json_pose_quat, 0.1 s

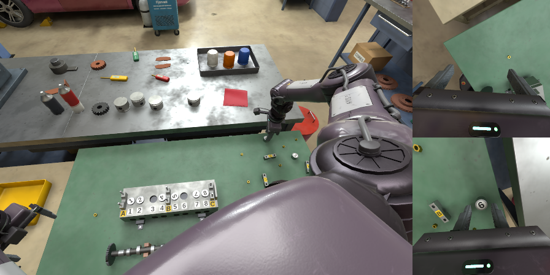R 382 -616 48, 0 0 -100, 71 -71 0, 40. L 479 305 182, 0 0 -100, 50 -87 0, 110. Base. Head -36 54. Camera 114 -45 791, 47 -34 -81, -59 -81 0
{"right": {"position": [0.382, -0.616, 0.048], "rotation": [0.001, 0.924, 0.383, 0.000], "gripper": 0.040}, "left": {"position": [0.479, 0.305, 0.182], "rotation": [0.001, 0.966, 0.257, -0.001], "gripper": 0.110}, "base": [0.000, 0.000, 0.000], "head": [-0.628, 0.942]}

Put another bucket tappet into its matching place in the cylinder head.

{"right": {"position": [0.383, -0.616, 0.032], "rotation": [0.000, 0.923, 0.384, 0.000]}, "left": {"position": [0.480, 0.304, 0.182]}}
